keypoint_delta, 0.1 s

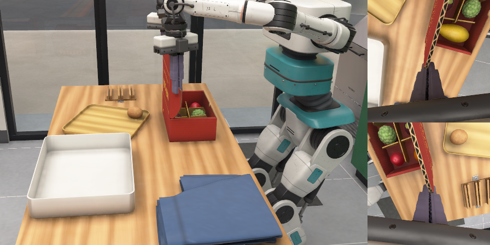R -49 493 1647, 2 100 8, -96 0 28, 2. L -8 493 1335, 4 100 -7, 86 0 52, 2. Base. Camera 691, 1 41 91, 100 -3 0

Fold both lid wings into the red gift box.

R506500497498500499509500501 L505500504497500502507500502 B500500500
